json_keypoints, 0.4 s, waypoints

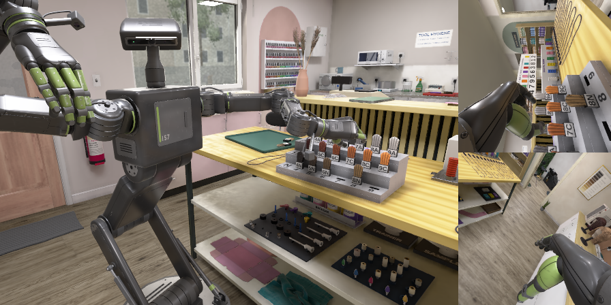R 290 -424 351, 0 0 -100, 100 0 0, 96, tips 15 -12 123, 21 106 124, 4 106 125, -13 107 122, -28 104 102. L 595 339 173, 15 84 -51, -94 -4 -34, 28, tips 15 -17 124, 15 -76 125, 7 -43 74, -10 -40 66, -22 -39 59. Base. Camera 812 -661 421, -57 77 -28, 81 59 -2
{"right": {"points": [289.8, -424.4, 470.7, 231.6, -424.1, 350.8, 347.6, -424.1, 350.6], "thumb": [14.9, -12.0, 123.1], "index": [21.1, 105.6, 124.2], "middle": [3.9, 106.3, 125.3], "ring": [-12.5, 106.7, 121.6], "little": [-28.2, 104.4, 102.2]}, "left": {"points": [577.1, 237.6, 234.4, 572.3, 337.9, 164.6, 617.0, 339.9, 180.7], "thumb": [14.6, -17.3, 124.1], "index": [14.9, -76.4, 125.0], "middle": [6.6, -43.4, 73.9], "ring": [-10.2, -40.2, 66.1], "little": [-21.6, -38.9, 59.2]}, "base": [0.0, 0.0, 0.000]}

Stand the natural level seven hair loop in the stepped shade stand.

{"right": {"points": [289.5, -423.8, 471.0, 231.3, -423.6, 351.1, 347.3, -423.6, 351.0]}, "left": {"points": [521.8, 361.0, 300.5, 514.7, 445.3, 212.1, 550.1, 462.7, 238.7], "thumb": [14.8, -16.9, 124.1], "index": [15.0, -76.5, 124.9], "middle": [6.6, -43.4, 73.4], "ring": [-10.3, -40.3, 66.1], "little": [-21.4, -38.8, 59.4]}, "base": [-0.1, 0.1, 0.000]}
